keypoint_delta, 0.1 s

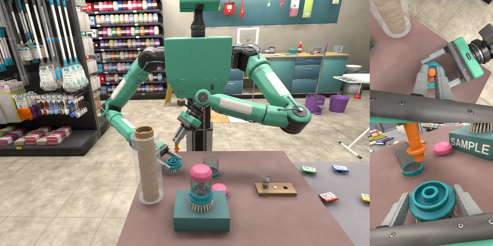R -65 537 828, 82 29 -50, -52 1 -85, 75. L -47 419 822, -57 78 -27, -43 0 90, 13. Camera 573, -1 38 92, 100 3 0

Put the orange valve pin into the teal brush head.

R500500500498501496503500505 L485517504501500500496500507
